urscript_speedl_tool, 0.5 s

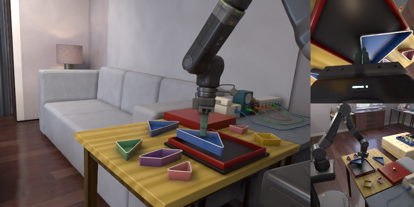R 178 252 779, -1 99 -11, -12 -11 -99, 2. Base. Camera 1114, 1 20 98, 100 -6 0

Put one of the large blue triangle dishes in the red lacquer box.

speedl(in_tool([0.000, -0.006, 0.052, 0.00, 0.00, -0.01]), a=5)
rq_move(255)
set_base([0.000, 0.000, 0.000])
